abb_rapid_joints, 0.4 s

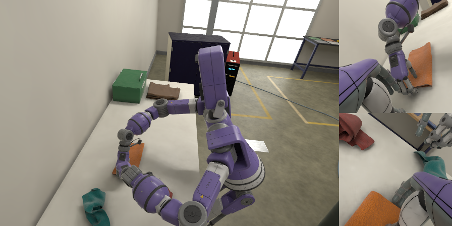R joints 100 17 -93 71 98 -53 -42, 529 43 19, 0 -10 -99, 2 99 -10, 45, tips 15 17 124, 21 77 125, 4 77 125, -12 77 122. L joints 90 67 -71 110 98 -42 -28, 495 170 133, 11 -18 -98, -49 85 -21, 36, tips 15 -21 124, 21 -72 125, 4 -73 126, -13 -73 121. Torso joints 419. Base. Camera 318 872 991, -1 -84 -54, -99 -5 9
T_ROB_R: MoveAbsJ [100.4,17.0,-92.8,71.1,97.7,-52.8,-41.9], vmax, fine, tool0;
T_ROB_R: g_MoveTo 44.8;
T_ROB_R: Set_thumb [15.0,17.2,124.2];
T_ROB_R: Set_index [21.2,76.7,124.9];
T_ROB_R: Set_middle [3.6,77.3,125.0];
T_ROB_R: Set_ring [-12.4,77.4,121.5];
T_ROB_L: MoveAbsJ [89.7,67.2,-71.3,110.3,98.5,-41.5,-27.9], vmax, fine, tool0;
T_ROB_L: g_MoveTo 36.2;
T_ROB_L: Set_thumb [14.7,-21.4,124.3];
T_ROB_L: Set_index [20.8,-72.3,125.3];
T_ROB_L: Set_middle [4.4,-72.9,125.7];
T_ROB_L: Set_ring [-12.6,-73.0,121.5];
Set_torso [418.6];
Set_base [0.0,0.0,0.0];

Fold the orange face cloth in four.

T_ROB_R: MoveAbsJ [99.6,16.9,-92.7,70.3,97.6,-52.5,-42.7], vmax, fine, tool0;
T_ROB_R: g_MoveTo 44.7;
T_ROB_R: Set_thumb [15.1,17.0,124.2];
T_ROB_R: Set_index [21.2,76.3,124.9];
T_ROB_R: Set_ring [-12.3,77.9,121.6];
T_ROB_L: MoveAbsJ [89.7,67.1,-71.3,110.1,98.5,-41.6,-28.0], vmax, fine, tool0;
T_ROB_L: g_MoveTo 36.3;
T_ROB_L: Set_thumb [14.9,-21.7,124.3];
T_ROB_L: Set_index [20.8,-72.2,125.3];
T_ROB_L: Set_middle [4.4,-72.9,125.6];
T_ROB_L: Set_ring [-12.5,-73.0,121.4];
Set_base [-0.1,-0.1,0.0];
